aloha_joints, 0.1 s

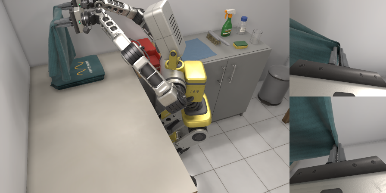R joints 127 42 -95 70 -101 38 -63, 663 -245 1259, 97 22 -9, 9 3 100, 4. L joints 138 -13 -113 47 65 -70 -14, 616 -37 1261, 97 23 -9, 8 2 100, 7. Torso joints 244. Base. Camera 171 997 1748, 2 -73 -68, -100 -2 -1
[2.413, -0.219, -1.966, 0.822, 1.140, -1.224, -0.246, 0.07, 2.222, 0.735, -1.660, 1.218, -1.760, 0.661, -1.101, 0.04, 0.244, 0.000, 0.000, 0.000]

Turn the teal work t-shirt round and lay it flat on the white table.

[2.411, -0.205, -1.973, 0.868, 1.126, -1.230, -0.208, 0.07, 2.213, 0.751, -1.666, 1.249, -1.787, 0.649, -1.069, 0.02, 0.252, 0.000, 0.000, 0.000]
